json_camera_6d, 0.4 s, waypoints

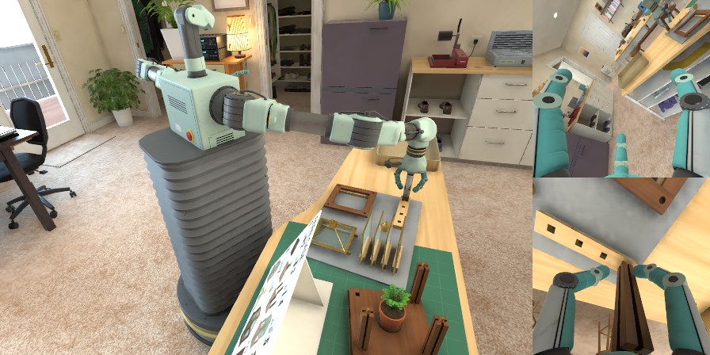R 530 44 1117, 7 85 52, 49 -49 72, 39, tips 0 -28 147, 24 14 147, -24 14 147. L -109 -457 1528, 96 20 -21, -29 78 -55, 142, tips 0 82 147, 71 -41 147, -71 -41 147. Base. Camera 740, -7 -85 -52
{"right": {"position": [0.530, 0.044, 1.117], "rotation": [-0.870, -0.207, 0.448, 0.489, -0.487, 0.724], "gripper": 0.039, "thumb": [0.000, -0.028, 0.147], "index": [0.024, 0.014, 0.147], "middle": [-0.024, 0.014, 0.147]}, "left": {"position": [-0.109, -0.457, 1.528], "rotation": [-0.054, -0.586, -0.809, -0.288, 0.785, -0.549], "gripper": 0.142, "thumb": [0.000, 0.082, 0.147], "index": [0.071, -0.041, 0.147], "middle": [-0.071, -0.041, 0.147]}, "base": [0.000, 0.000, 0.000]}

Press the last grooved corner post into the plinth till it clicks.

{"right": {"position": [0.530, 0.051, 1.122], "rotation": [-0.870, -0.205, 0.449, 0.489, -0.488, 0.723], "gripper": 0.039, "thumb": [0.000, -0.027, 0.147], "index": [0.025, 0.014, 0.146], "middle": [-0.024, 0.014, 0.147]}, "left": {"position": [-0.110, -0.457, 1.528], "rotation": [-0.055, -0.586, -0.809, -0.287, 0.785, -0.549], "gripper": 0.142, "thumb": [0.000, 0.082, 0.147], "index": [0.071, -0.041, 0.147], "middle": [-0.071, -0.041, 0.147]}, "base": [0.000, 0.000, 0.000]}
